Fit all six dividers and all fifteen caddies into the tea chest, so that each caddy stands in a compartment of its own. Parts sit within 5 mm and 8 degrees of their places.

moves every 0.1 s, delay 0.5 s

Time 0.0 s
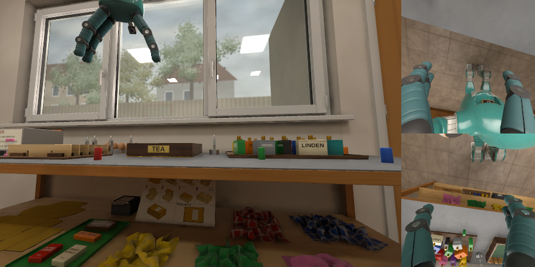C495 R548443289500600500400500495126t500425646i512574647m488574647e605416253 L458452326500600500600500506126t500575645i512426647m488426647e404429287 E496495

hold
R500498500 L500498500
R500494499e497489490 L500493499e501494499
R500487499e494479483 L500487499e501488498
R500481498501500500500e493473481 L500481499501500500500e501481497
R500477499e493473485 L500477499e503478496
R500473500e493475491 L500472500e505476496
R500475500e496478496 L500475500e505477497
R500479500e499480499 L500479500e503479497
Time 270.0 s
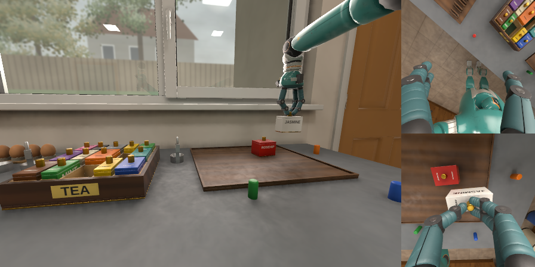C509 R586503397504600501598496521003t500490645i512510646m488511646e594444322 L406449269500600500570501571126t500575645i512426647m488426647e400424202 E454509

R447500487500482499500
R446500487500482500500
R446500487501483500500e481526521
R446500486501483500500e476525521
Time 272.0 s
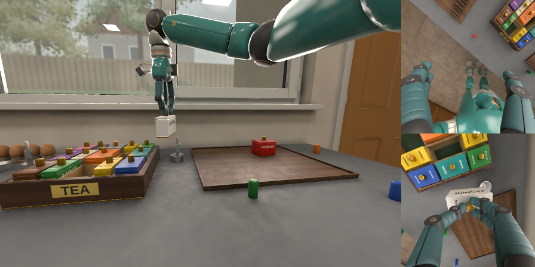C509 R470503369502600510510490599003t500490645i512510646m488511646e542463345 L406448269500600499570501571126t500575645i512426647m488426647e400424202 E454509

R484516496
R495512500500500500500
R499504500
hold
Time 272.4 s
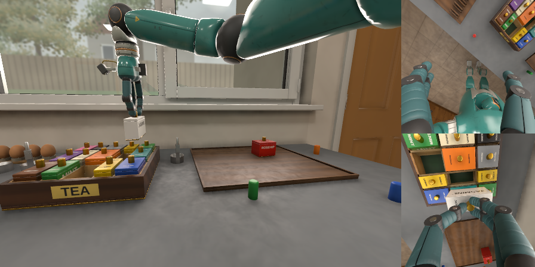C509 R448504363499599511489489599003t500490645i512510646m488511646e521463341 L406449269500600499570501571126t500575645i512426647m488426647e400425202 E454509

hold
hold
hold
hold
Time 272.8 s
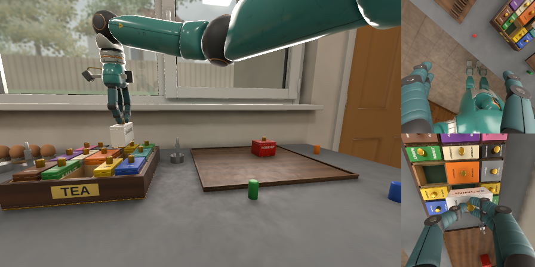C509 R441509362499599511487489599003t500490645i512510646m488511646e513465338 L406449269500600500570501571126t500575645i512426647m488426647e400425202 E454509

R500506498501501501500
R500512496502502501500
R501515496502502501500
R501515496502501501500
R500514498
R500513499
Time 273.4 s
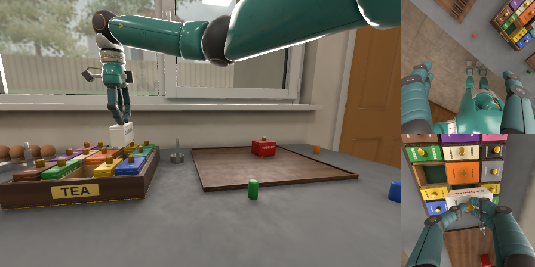C509 R441509362499599511487489599003t500490645i512510646m488511646e513465338 L406449269500600500570501571126t500575645i512426647m488426647e400425202 E454509

R500512500
R500510500
R500507498499500500500
R500504497498500500500
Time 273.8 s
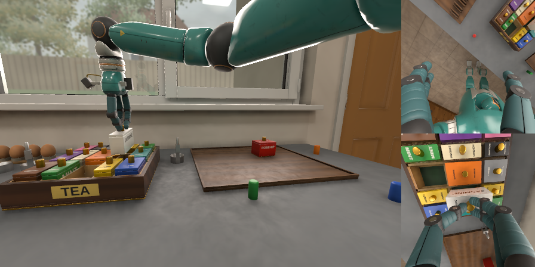C509 R441514360497599514490486598003t500490645i512510646m488511646e516468339 L406449269500600500570501571126t500575645i512426647m488426647e400425202 E454509

R500505500496500500500
R499508504495500499500
R499514505496500499500
R499518503497500499500
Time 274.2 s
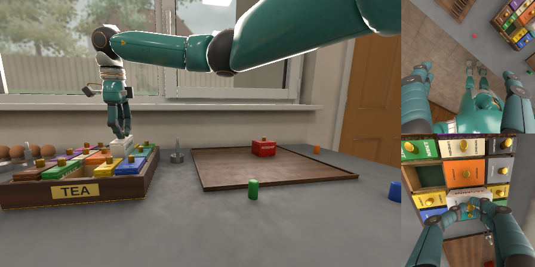C509 R441520360497599514490486598003t500490645i512510646m488511646e516471339 L406449269500600500570501571126t500575645i512426647m488426647e400425202 E454509

R500519502
R500516501
R500509500t500506497i500496498m500495498
Rt500498499i500502499m500501499
